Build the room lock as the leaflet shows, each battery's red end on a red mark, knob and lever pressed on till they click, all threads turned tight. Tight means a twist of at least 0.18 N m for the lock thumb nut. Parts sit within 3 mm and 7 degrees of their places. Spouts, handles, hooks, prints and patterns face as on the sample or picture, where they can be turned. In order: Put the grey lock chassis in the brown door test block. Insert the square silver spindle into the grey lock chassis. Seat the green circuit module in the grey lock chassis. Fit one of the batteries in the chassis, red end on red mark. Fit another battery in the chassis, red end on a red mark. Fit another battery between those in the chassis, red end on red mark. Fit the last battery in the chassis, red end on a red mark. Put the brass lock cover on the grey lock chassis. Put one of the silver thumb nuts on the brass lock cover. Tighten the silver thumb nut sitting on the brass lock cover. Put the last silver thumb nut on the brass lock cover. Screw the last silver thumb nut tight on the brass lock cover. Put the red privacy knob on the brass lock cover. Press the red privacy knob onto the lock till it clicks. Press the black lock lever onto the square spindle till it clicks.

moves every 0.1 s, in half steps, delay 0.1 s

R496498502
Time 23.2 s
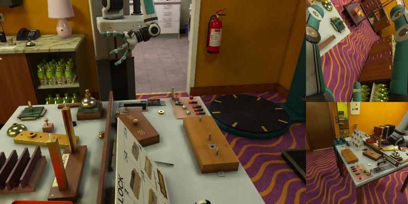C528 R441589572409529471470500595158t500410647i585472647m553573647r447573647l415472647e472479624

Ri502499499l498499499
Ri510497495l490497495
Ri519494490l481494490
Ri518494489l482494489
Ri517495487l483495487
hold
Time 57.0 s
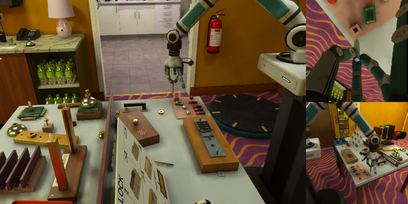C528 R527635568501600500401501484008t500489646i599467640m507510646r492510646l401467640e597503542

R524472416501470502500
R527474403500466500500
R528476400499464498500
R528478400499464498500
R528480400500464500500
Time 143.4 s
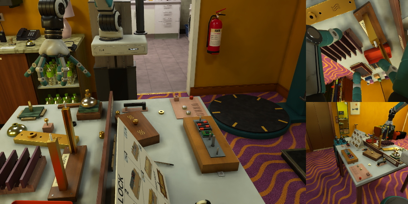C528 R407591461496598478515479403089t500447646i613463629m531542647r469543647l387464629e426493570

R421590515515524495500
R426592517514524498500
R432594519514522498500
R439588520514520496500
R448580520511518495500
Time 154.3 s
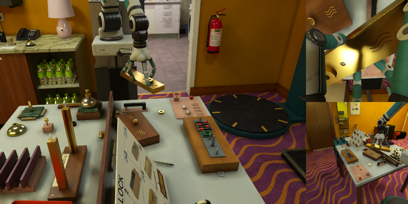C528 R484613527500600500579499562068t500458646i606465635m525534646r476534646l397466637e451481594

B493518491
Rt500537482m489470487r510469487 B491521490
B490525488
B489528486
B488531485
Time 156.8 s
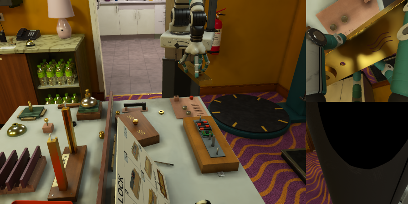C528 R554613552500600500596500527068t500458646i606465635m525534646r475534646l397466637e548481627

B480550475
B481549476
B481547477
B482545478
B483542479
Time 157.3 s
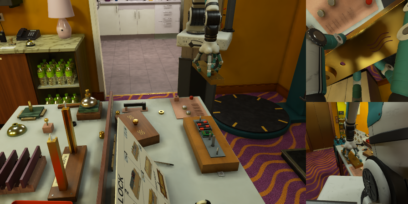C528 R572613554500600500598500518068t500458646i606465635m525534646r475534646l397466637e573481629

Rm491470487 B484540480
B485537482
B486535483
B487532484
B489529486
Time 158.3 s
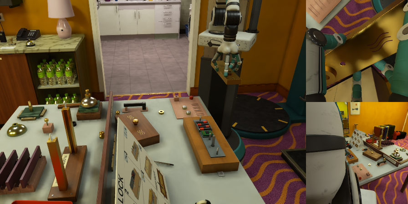C528 R594613554500600500600500506068t500457646i606465635m525534646r475534646l397466637e604481628

B497508496
B498504498
B500502498
B501505496
B503512490
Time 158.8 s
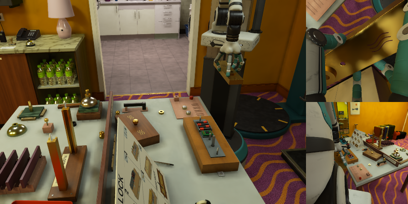C528 R597613554500600500600500505068t500457646i606465635m525534646r475534646l397466637e608481628

B505519484
B507526479
B509532474
B511538469
B512543464
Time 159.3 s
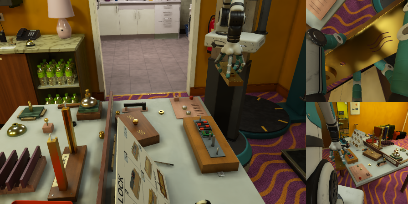C528 R597613546500600500600500497068t500457646i606465635m525534646r475534646l397466637e614481617

B513548459
B515552455
B517556452
B518560449
Rr506469487 B519564446
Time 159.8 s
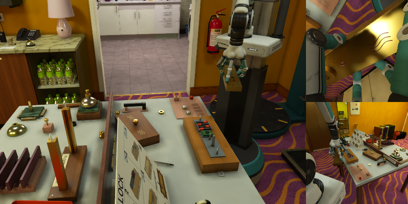C528 R596613532500600500599500483068t500457646i606465635m525534646r475534646l397466637e623481601

B520566444
B521568443
B522569442
B522569441
B522569440
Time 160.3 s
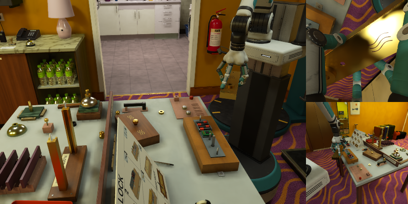C528 R590613511500600500593500463068t500457646i606465635m525534646r475534646l397466637e631481574

B521569441
B520568442
B520566444
B519563446
B518560449
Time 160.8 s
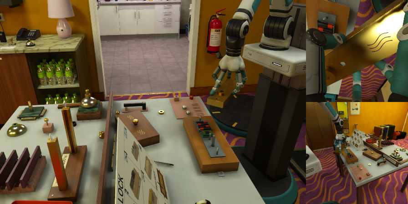C528 R579613490500600500581500441068t500457646i606465635m525534646r475534646l397466637e634481539

B517556452
Rm493470488r505469487 B516552456
B514548460
B512543464
B510537468
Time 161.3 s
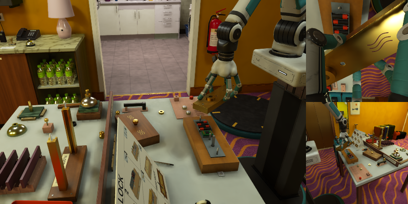C528 R568613477500600500570500429068t500457646i606465635m525534646r475534646l397466637e630481517

B508531473
B507525479
B505519484
B503512490
B501506495
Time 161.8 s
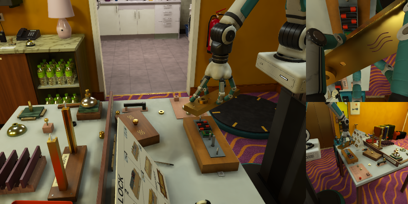C528 R562613472500600500564500423068t500457646i606465635m525534646r475534646l397466637e628481508

hold
hold
hold
hold
R503506496500486500500
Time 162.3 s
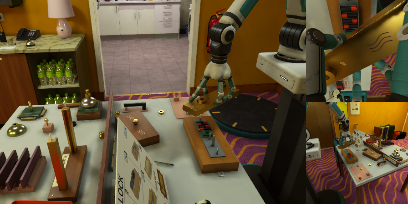C528 R562613472500600500563500423068t500457646i606465635m525534646r475534646l397466637e628481507

R505516496500470500500
R504524494500458500500
R504526494500452500500
R505528491499450503500
R506528493499450503500m494469488
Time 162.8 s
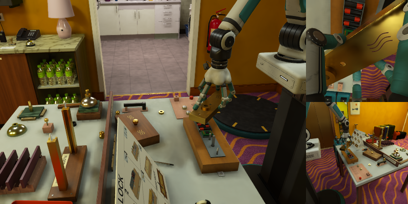C528 R562618470501600500583500444068t500457646i606465635m525534646r475534646l397466637e624483504

R506528493500450500500
R505530491500450500500
R505532491500450500500
R506532493500452500500
R504530494500460500500
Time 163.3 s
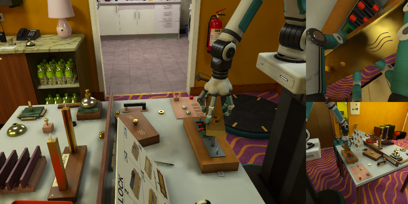C528 R563627467500600501599500488068t500457646i606465635m525534646r475534646l397466637e619486500

R505524496498470501500
R504514498498484501500
R503502501500494500500
hold
hold
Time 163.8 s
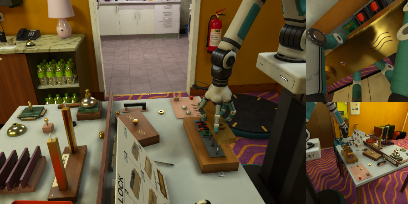C528 R563633466500600501599500512068t500457646i606465635m525534646r475534646l397466637e616489497

hold
hold
R502496504
R503496505
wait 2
R501496502
hold
R492498502
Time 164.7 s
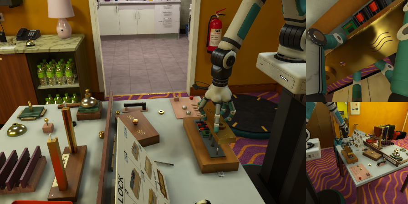C528 R563633466500600501599500512068t500457646i606465635m525534646r475534646l397466637e616489497

R478500499
R473506499
R480514500498500501500m495470489r504469488
R493518503
R501518502
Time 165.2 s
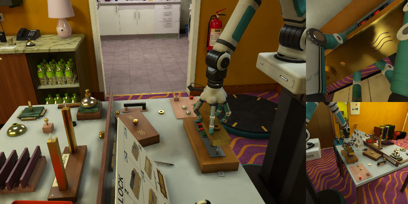C528 R558635465500600500599499512069t500457646i606465635m525534646r475534646l397466637e612492496

R503516501
R503518501
R501516502
R501516502
R502514504
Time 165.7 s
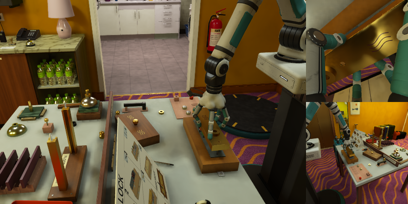C528 R558641465500600500599500512069t500457646i606465635m525534646r475534646l397466637e609495494

R502512504
R503508501
R503502501
hold
hold
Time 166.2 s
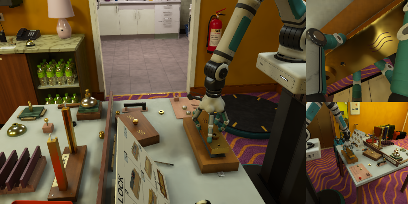C528 R558645465500600500599500512069t500457646i606465635m525534646r475534646l397466637e607497493

R501502502
R501508502
R501510502
R501510502
R502510504
R502508504
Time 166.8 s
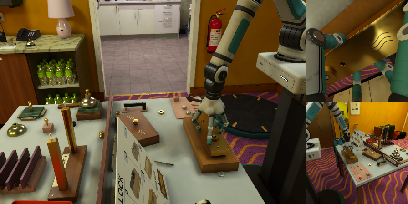C528 R558648465500600500599500512069t500457646i606465635m525534646r475534646l397466638e605499492

R503504501
R503502501497500499500
hold
hold
R504492503
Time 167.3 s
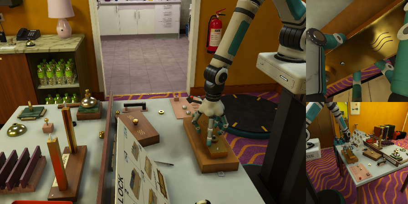C528 R558648465500600502599500512069t500457646i607464635m525534646r475534646l398466638e604499492

R504482503
R501474502
R501470502
R503472501
R503472501
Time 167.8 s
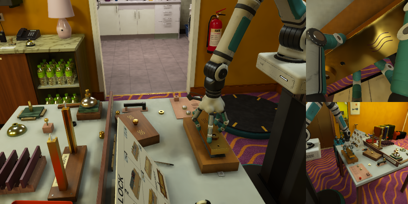C528 R558644465500600500599500512069t500457646i606464635m525534646r475534646l398466638e607496494

R502472504
R501472502
R501474502
R503476501
hold
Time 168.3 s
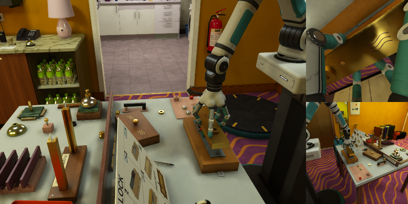C528 R558637465501600500599500512069t500457646i606464635m525534646r475534646l398466638e611492496

R502494504
hold
R501496502
hold
R503506501
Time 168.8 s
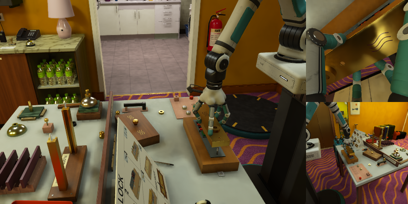C528 R558636465501600500599499512069t500457646i606464635m525534646r475534646l398466638e611492496

R502514504
R502518504498500501500
R501518502
R504516503
R503514501
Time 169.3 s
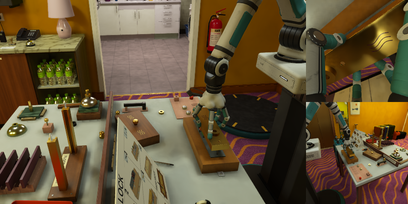C528 R558642466500600499599500512069t500457646i606464635m525534646r475534646l398466638e608495495

R503514501r503468488
R501512502
R502506504
hold
hold
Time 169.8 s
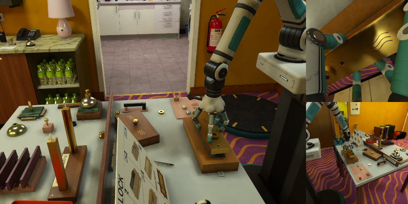C528 R558645466500600499599500512069t500457646i606465635m525534646r475533646l398466638e607496494

hold
R501502502
R501508502
R501510502
R501508502
R503508501
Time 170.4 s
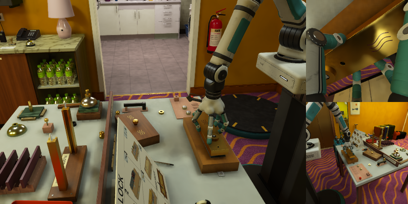C528 R558647466500600499599500512069t500457646i606465635m525534646r475533646l398466638e605498493

R503508501
R501504502
hold
hold
R501500502
R501506502
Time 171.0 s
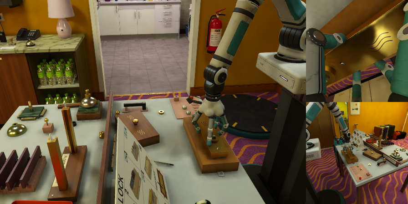C528 R558649465500600499599500512069t500457646i606465635m525534646r475533646l398466638e604499492

R501508502
R502508504t500529488i496502503m493478493r506476492l499501500
Rt500510497i499500501m498492498r502492498l500501501
R504504503t500499500i500499500m501500500r500499500l501500500
Ri499500501m501500500r499500500
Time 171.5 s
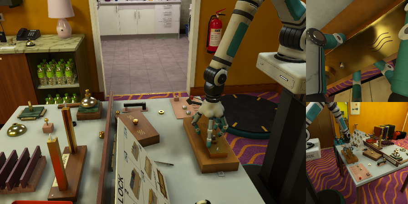C528 R558651466500600499599501512070t500456646i607465635m525534646r475534646l396465637e603500492

Rt500499500i499500501m501500500r499500500l501501501
Rm501500500r499500500
Rt500498500m503502500r498502500
Rt500494500i501500499m506506500r494506500l501501501
Rt500494500i505499496m506507500r494507500l496500497
